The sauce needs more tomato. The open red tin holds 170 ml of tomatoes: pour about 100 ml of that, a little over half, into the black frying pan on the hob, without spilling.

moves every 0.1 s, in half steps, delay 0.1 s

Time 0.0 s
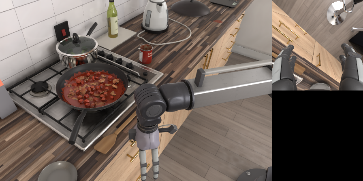C542 R510662351500600500518500402126t518426647i518574647m482574647r482426647e534601357

hold
R498500510498500504500
R492500525497500513500
R488496543495506522500
R487492554493512529500
R486488563488524533500
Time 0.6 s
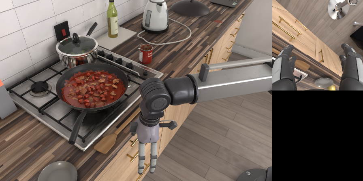C542 R507662359485599497513499401126t518426647i518574647m482574647r482426647e540601367

R487482567483536537500
R488474568480544539500
R493468568479546538500
R496466568476546534500
R498462571472546533500
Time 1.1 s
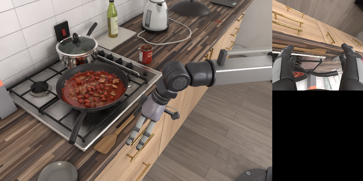C542 R503654377451587492478479405126t518426647i518574647m482574647r482426647e558601386

R499462572470546530500
R502462576470546527500
R504470582468548521500
R507480585465548510500
R509490588464550503500
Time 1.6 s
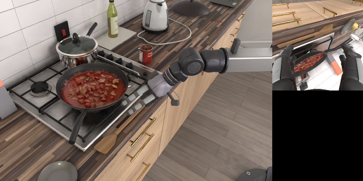C542 R504645399431572495448446434126t518426647i518574647m482574647r482426647e571601403

R511498586464550500500
R514500587464550500500
R516500587464548500500
R519500587463550502500
R522500585463550502500
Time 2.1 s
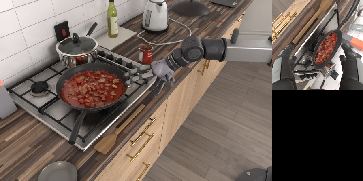C542 R507645421430572502430432480126t518426647i518574647m482574647r482426647e574601417

R524500584463550502500t500506500i500494500m500494500r500506500
R525500585463550502500t500512500i500489500m500489500r500511500
R528500585464550503500t500511500i500489500m500489500r500511500
R528500583464550503500t500503501i500494502m500494502r500506502
R529500584463552505500t500514502i500477503m500477503r500523503
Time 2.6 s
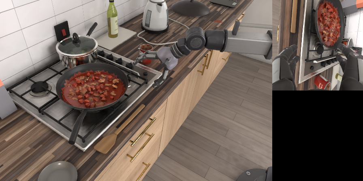C542 R514645444431572509436433537109t518438647i518563647m482563647r482437647e580601433

R529500584464550506500t500499499i500499499m500499499r500501499
R532500584464550506500t500499499
R534500583465552508500t500500499i500499499m500499499r500501499
R533500582465550508500t500499500i500505499m500505499r500495499
R533500582466550509500t500500499
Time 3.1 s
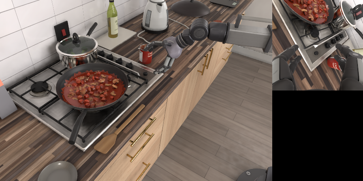C542 R524645469433572518473454584098t518441647i518555648m482555648r482445648e589601452

R531500583466550509500
R532500584465552510500
R526498580468548511500
R522498578470546511500
R513500570473542511500
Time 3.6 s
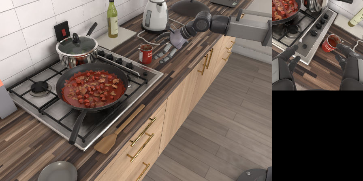C542 R531645489435572524514480597105t518439646i518561647m482561647r482439647e594601464

R502500557478534510500
R491500540483524508500
R487498528487520506500
R489498514491512505500
R494498505
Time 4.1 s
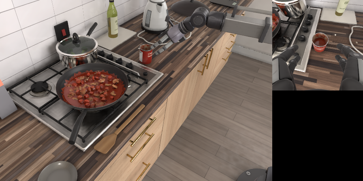C542 R530645502436571528540500591105t518439646i518561647m482561647r482439647e592601475

hold
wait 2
R500504500
R500518500e499516498
R500534500e499534498
R499548498e497542500
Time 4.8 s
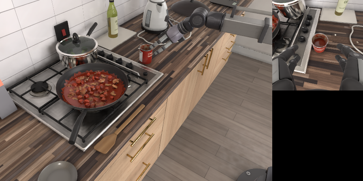C542 R530647502436571528540500591105t518439646i518561647m482561647r482439647e592605475

R500556500e493544501
R500556500e494544502
R500554500e497544500
R500550500e499544498
R500546500e502544499
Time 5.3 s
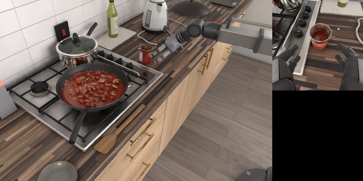C542 R530661502437573528540500591105t518439646i518561647m482561647r482439647e591617475

R500536500e506542498
R500518500
hold
hold
hold
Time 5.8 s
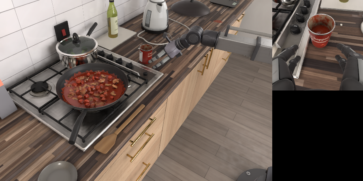C542 R530667502436571528540500591105t518439646i518561647m482561647r482439647e592623475

hold
R489500512t500502501
R476500522500502500500t500506501i500495501m500495501r500505501
R460502530t500504501i500499500m500499500r500501500
R454502532t500503500i500496500m500496500r500504500
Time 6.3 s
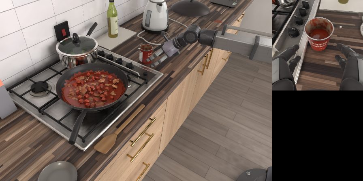C542 R525667506436572529541500591099t518444647i518559647m482559647r482441647e587623478

R456500528
R462500520t500504499i500495499m500495499r500505499
R473500514t500501499
R482500509500502500500t500501500i500496500m500496500r500504500
Rt500501500i500496500m500496500r500504500
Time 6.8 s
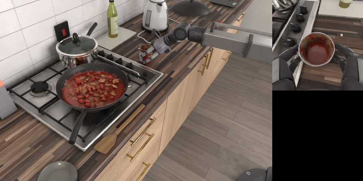C542 R516667511436572529541500591091t518447646i518554647m482554647r482446647e578623483

Rt500503500
Rt500503500
Rt500503500i500495500m500495500r500505500
Rt500503500i500495500m500495500r500505500
Rt500503500i500495500m500495500r500505500
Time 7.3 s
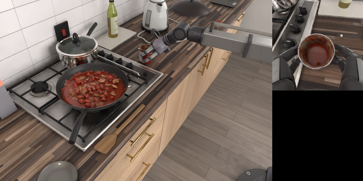C542 R516667512437572529542500591081t518450647i518548647m482548647r482452647e577623483

Rt500503500i500495500m500495500r500505500
Rt500503500i500495500m500495500r500505500
Rt500503500i500495500m500495500r500505500
Rt500503500i500495500m500495500r500505500
Rt500504500i500495500m500495500r500505500
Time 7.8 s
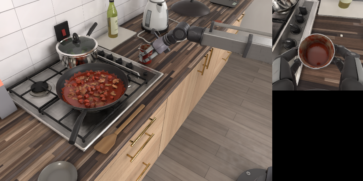C542 R516667512437572529542500591071t518454646i518542647m482542647r482458647e577623483

Rt500505500i500495500m500495500r500505500
Rt500505500i500495500m500495500r500499500
Rt500505500i500495500m500499500r500499500
Rt500505500i500495500m500501500
Rt500505500i500499500m500501500
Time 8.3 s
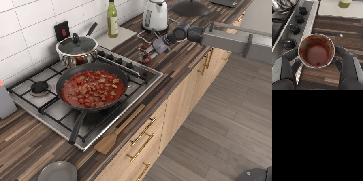C542 R516667512437572529542500591057t518462647i518536647m482539647r482459647e577623483

Rt500502500i500497500m500496500r500504500
Rt500506499i500489498m500489499r500510499
Rt500510498i500482496m500482497r500517497
Rt500512498i500481496m500482497r500518497
R500500500
hold
Ri500483496
hold
R500496500
R500486500e502486499
R500470500e502470499
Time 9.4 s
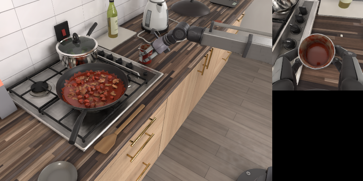C542 R515667512437572529542500591054t518463646i518533646m482536647r482461646e577622483

R500454500e504460499
R500442500e507454497
R502440499e507456497
R502444499e506456498
R500450500e502458499
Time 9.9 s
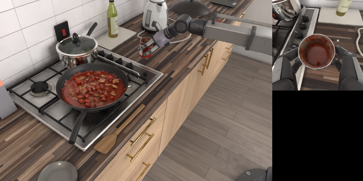C542 R515655512435570530542500591054t518463646i518533646m482536647r482461646e578612483

R500448500e500456500
R500448500e503456500
R502450499e500456500
R500460500e497456503
R500476500e495472504
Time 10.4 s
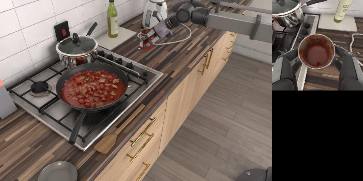C542 R515643512436570530542500591054t518463646i518533646m482536647r482461646e578599483

hold
hold
R492500491500498500500
R481498479501496502500
R468498467501496502500
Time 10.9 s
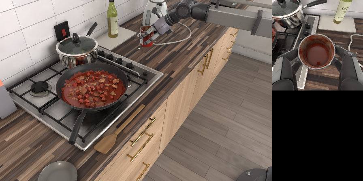C542 R514640510436572529541500591054t518463646i518533646m482536647r482461646e576596482

R460498457500494500500
R450498448500492500500
R441498437500492500500
R433498430501490502500
R430498426501488502500
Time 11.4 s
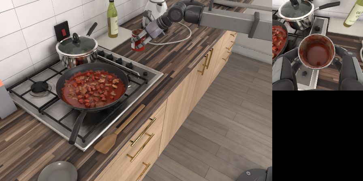C542 R501640496434571525535500594054t518463646i518533646m482536647r482461646e563596471

R428496424507482499500
R428498424513476497500
R431498427516472497500
R433498430517470496500
R440498438520470496500
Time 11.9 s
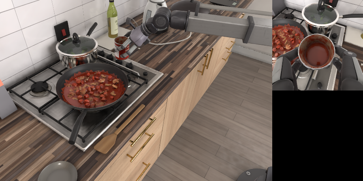C542 R481639476431570518515489598054t518463646i518533646m482536647r482461646e546596457

R448498445523470497500
R450498448523470497500
R453498448523470497500
R457498453522472498500t500513498i500481496m500481496r500519497
R458498457522472498500
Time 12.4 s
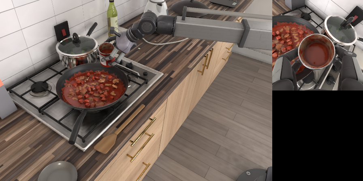C542 R467639461429570514487468594054t518463646i518533646m482536647r482461646e534596447

R458498457523472497500
R459498456523472497500
R462498459523472497500
R464498462522472498500
R468498467520474499500
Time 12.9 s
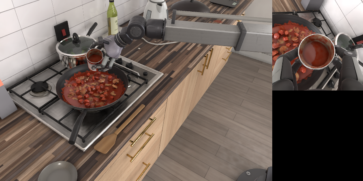C542 R455638449428569510463450578053t519463646i518533646m482536647r482461646e523596439

R475498472517478499500
R481498479514484499500
R486500483510488500500
R492500491
R497500497503498500500
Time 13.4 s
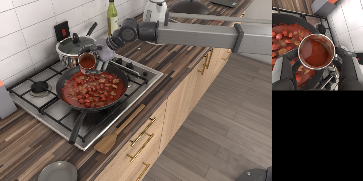C542 R449638443428569507450441564053t519463646i518533646m482536647r482461646e519596436

hold
hold
R503500500517484499500
R503500500536466497500
R500498500546456496500
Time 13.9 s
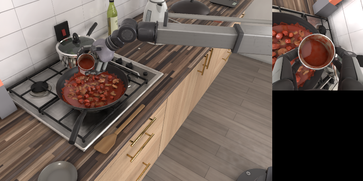C542 R449638443428569508447438558053t519463646i518533646m482536647r482461646e519596436

R500500500545458495500
R500500500533468496500
R500500500522480498500
R500498500514486499500
R502500499514486499500
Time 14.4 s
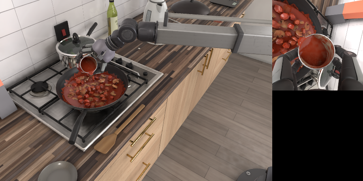C542 R449638443428569508432428513053t519463646i518533646m482536647r482461646e518596436

R503500500514486499500
R501500502514486499500
R500500500514488499500
R500500500513488500500
R502498499513488500500
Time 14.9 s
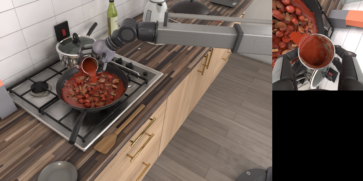C542 R449638443428569508431428494053t519463646i518533646m482536647r482461646e518596436

R500500500514488499500
R500500500514486499500
R500500500512486498500
R503500500512488498500
R502500499513488500500
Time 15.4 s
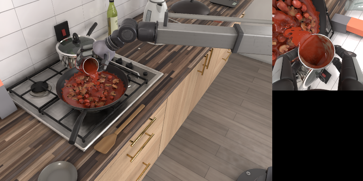C542 R449638443428569507432431477053t519463646i518533646m482536647r482461646e519596436

R500500500513488500500
R500500500512490498500
R500498500513490497500
R500498500512488498500
R500498500512488498500
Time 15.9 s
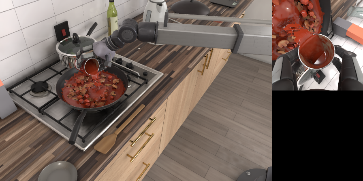C542 R449638443428569508434435462053t519463646i518533646m482536647r482461646e518596436

R501500502512490498500
R502500499510490500500
R502500499510490500500
R500500500
hold
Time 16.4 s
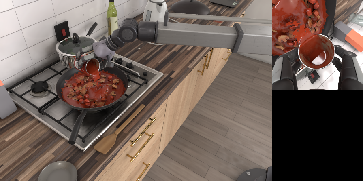C542 R449638443428569507437440450053t519463646i518533646m482536647r482461646e519596436

hold
hold
hold
hold
hold
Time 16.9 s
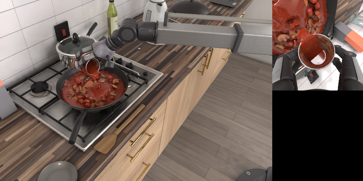C542 R449638443428569508438440449053t519463646i518533646m482536647r482461646e518596436

R500500500498502501500
R500500500488512502500
R500500500474524503500
R500500500458540506500
R501500502445552506500
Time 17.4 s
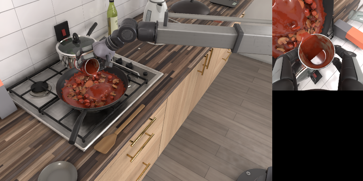C542 R449638443428569508433434467053t519463646i518533646m482536647r482461646e518596436

R502500499438560506500
R500500500431566507500
R500500500429568508500
R500500500427570508500
R502500499425570509500
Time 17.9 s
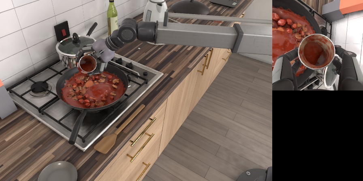C542 R449638443428569508442434549053t519464646i518533646m482536647r482461646e518596435

R500500500428568509500
R501500502435562506500
R500500500445552506500
R500498500453544505500
R500498500460540504500
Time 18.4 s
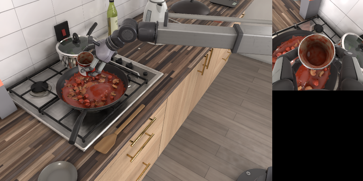C542 R449638443428569507489478597053t519464646i518533646m482536647r482461646e519596436

R500500500468532502500
R502500499478522502500
R500498500487512500500
R500498500
hold
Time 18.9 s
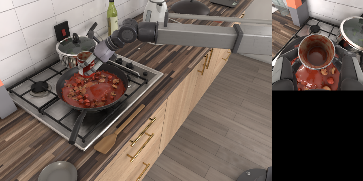C542 R449638443428569508511500599053t519464646i518533647m482536647r482461646e518595435

hold
R512500511
R523500522500502500500
R536500535500506500500
R545502546500506500500
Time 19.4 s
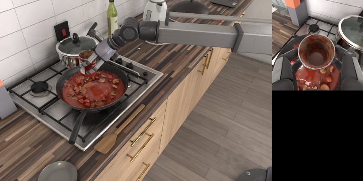C542 R453638446428569509512500599053t519464646i518533647m482536647r482461646e523595439

R556502560500508500500
R567502570500510500500
R572502573500510497500
R570502574500510497500
R570502574500510500500
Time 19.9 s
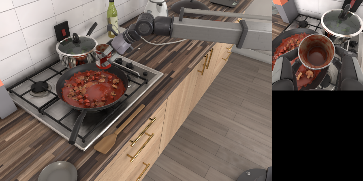C542 R469639464430570514520500598053t519464646i518533647m482536647r482461646e539596452

R572502573500510500500
R571502572500510497500
R570502574500512497500
R572502576499512498500
R572502573500510500500
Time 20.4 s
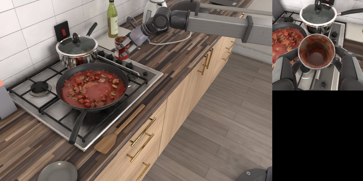C542 R487639482432571520529500596053t519464646i518533647m482536647r482461646e553596463

R568502571502510499500
R568502571502510499500
R563502565500510500500
R556502557500508500500
R545502546500506500500
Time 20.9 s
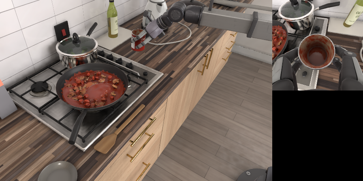C542 R506639502435571526537500593053t519464646i518533647m482536647r482461646e569596476

R536502538499506498500
R527500530
R518500519502504499500
R509500508
hold
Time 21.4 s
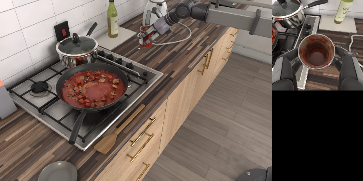C542 R515640511437572529542500591053t519464646i518533647m482536647r482461646e577596483

hold
hold
R500504500
R500516500e503516503
R500530500e503532503
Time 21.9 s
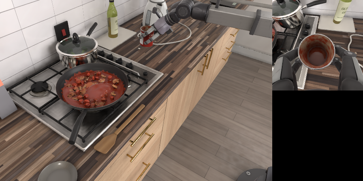C542 R515640512437572530542500591053t519464646i518533647m482536647r482461646e577597483

R500544500e500540503
R500554500e495544504
R500558500e495546504
R502552499e498544504
R502550499e501544502
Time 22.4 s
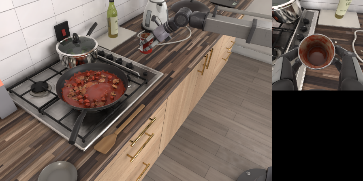C542 R515653512438573529542500591053t519464646i518533647m482536647r482461646e577609483

R500550500e500544503
R500552500e498544504
R500550500e501544502
R500540500e506544501
R500524500e506530501
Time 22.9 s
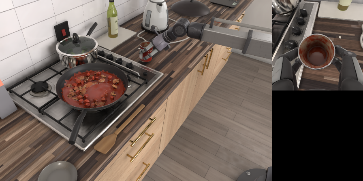C542 R515665512438572529542500591053t519464646i518533647m482536647r482461646e577622483

hold
hold
hold
hold
hold
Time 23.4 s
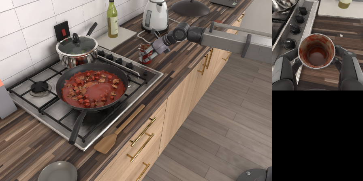C542 R516667512437571530542500591053t519464646i518533647m482536646r482461646e577623483

Rt500507499i500489498m500489498r500511499
Rt500501500i500499500m500499500r500501500
Rt500499500i500501500m500501500r500499500
Rt500498500i500501500m500501500r500498500
Rt500498500i500502500m500502500r500498500
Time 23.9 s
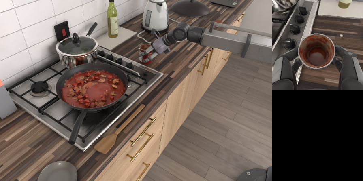C542 R516667512437571530542500591056t519462647i518535647m482537646r482460646e577623483

Rt500498500i500502500m500502500r500498500
Rt500493500i500511500m500508500r500493500
Rt500492500i500511500m500508500r500493500
Rt500494500m500507500r500496500
hold
